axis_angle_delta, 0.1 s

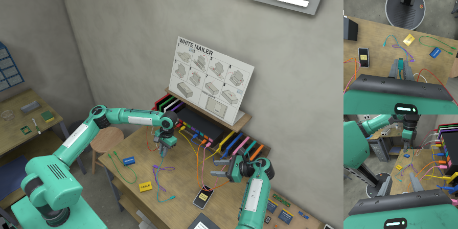R 639 -266 352, -30 83 -47, 94 34 0, 51. L 582 14 266, -25 -1 -97, -3 100 0, 15. Base. Camera 72 -541 1256, 52 50 -69, 69 -73 -1

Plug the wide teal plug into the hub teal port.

right position: 0.0 0.0 0.0
left position: -0.1 0.1 0.5; rotation: 0.29 0.02 -0.96 3.5; gripper: 0.0
